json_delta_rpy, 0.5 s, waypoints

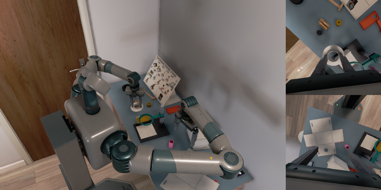R 489 -184 272, 0 0 -100, 0 100 0, 128. L 460 290 159, 5 0 -100, 71 -70 4, 50. Base. Camera -147 -739 1317, 41 63 -66, 83 -56 -2

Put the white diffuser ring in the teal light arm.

{"right": {"position": {"x": 0.0, "y": -0.7, "z": 0.0}, "rotation": {"roll": 0.1, "pitch": 0.0, "yaw": 0.0}}, "left": {"position": {"x": -9.3, "y": -127.3, "z": 17.1}, "rotation": {"roll": 0.1, "pitch": -0.7, "yaw": 0.0}, "grip": 0.37}}
